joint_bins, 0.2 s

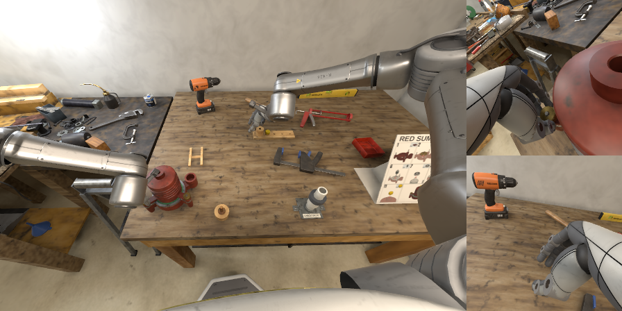R joints 89 58 -100 95 -128 40 -70, 709 -172 203, 15 39 -91, 93 -36 0, 31, tips 15 27 134, 25 74 136, 7 74 135, -11 43 71. L joints 80 60 -109 124 -134 82 -23, 467 288 85, 8 -13 -99, -49 -87 7, 17, tips 16 -32 134, 27 -67 135, 6 -65 134, -11 -45 62. Torso joints 893. Base. Camera 133 -10 689, 65 -9 -76, -14 -99 0

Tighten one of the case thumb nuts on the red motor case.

127 128 128 128 127 128 129 77 128 128 128 128 128 128 128 128 128 128 128 128 131 132 117 138 102 117 111 6 128 128 128 128 129 128 128 128 128 128 127 127 129 128 128 128
